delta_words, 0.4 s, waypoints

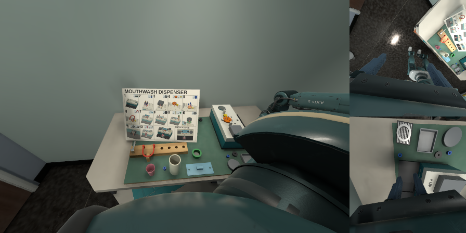R 457 472 406, 0 100 0, -94 0 -34, 30. L -436 0 54, 0 100 0, 82 0 57, 110. Base. Head -35 42. Camera 620, 0 67 74, 100 0 0

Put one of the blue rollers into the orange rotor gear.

R right 36 down 94 near 39 ccw 5 L right 0 B500500500 E500500
